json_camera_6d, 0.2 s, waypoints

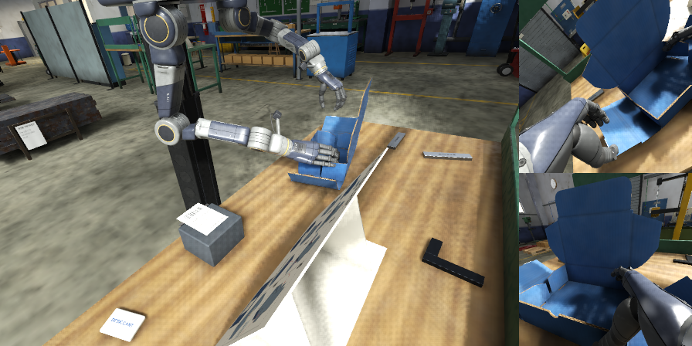R 200 -60 941, 48 28 83, 86 1 -50, 96, tips 15 -32 110, 21 126 111, 4 126 111, -12 126 108, -31 125 84. L 297 -283 1117, 6 84 54, -80 -28 53, 42, tips 16 -19 124, 21 -74 125, 4 -77 125, -12 -81 122, -28 -83 109. Base. Camera 521, -8 -85 -53
{"right": {"position": [0.200, -0.060, 0.941], "rotation": [0.149, -0.960, 0.238, 0.864, 0.009, -0.503], "gripper": 0.096, "thumb": [0.015, -0.032, 0.110], "index": [0.021, 0.126, 0.111], "middle": [0.004, 0.126, 0.111], "ring": [-0.012, 0.126, 0.108], "little": [-0.031, 0.125, 0.084]}, "left": {"position": [0.297, -0.283, 1.117], "rotation": [-0.601, 0.462, -0.652, -0.797, -0.283, 0.534], "gripper": 0.042, "thumb": [0.016, -0.019, 0.124], "index": [0.021, -0.074, 0.125], "middle": [0.004, -0.077, 0.125], "ring": [-0.012, -0.081, 0.122], "little": [-0.028, -0.083, 0.109]}, "base": [0.000, 0.000, 0.000]}

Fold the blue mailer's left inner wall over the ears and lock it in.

{"right": {"position": [0.201, -0.053, 0.946], "rotation": [0.136, -0.964, 0.228, 0.865, 0.003, -0.502], "gripper": 0.096, "thumb": [0.009, -0.030, 0.111], "index": [0.021, 0.125, 0.111], "middle": [0.004, 0.126, 0.112], "ring": [-0.014, 0.125, 0.108], "little": [-0.030, 0.125, 0.081]}, "left": {"position": [0.331, -0.269, 1.188], "rotation": [-0.587, 0.468, -0.661, -0.798, -0.200, 0.568], "gripper": 0.052, "thumb": [0.015, -0.013, 0.124], "index": [0.021, -0.080, 0.125], "middle": [0.004, -0.081, 0.125], "ring": [-0.012, -0.081, 0.122], "little": [-0.028, -0.084, 0.109]}, "base": [0.000, 0.000, -0.001]}
